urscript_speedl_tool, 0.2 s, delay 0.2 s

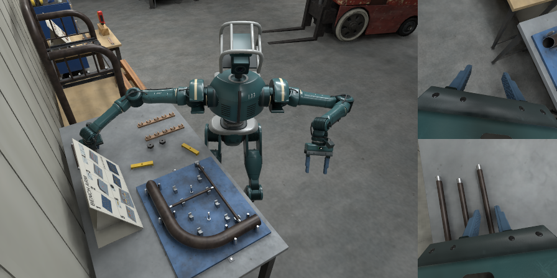R -661 1081 1142, -24 87 44, 87 0 49, 32. L 469 949 842, -6 83 -55, -100 -1 9, 68. Base. Camera 1100, -1 67 75, 100 1 0

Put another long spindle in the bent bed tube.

speedl(in_tool([0.000, 0.000, 0.000, 0.00, 0.00, 0.00]), a=5) # right
rq_move(180) # right
speedl(in_tool([0.000, 0.000, 0.000, 0.00, 0.00, 0.00]), a=5) # left
rq_move(99) # left
set_base([0.000, 0.000, 0.00])
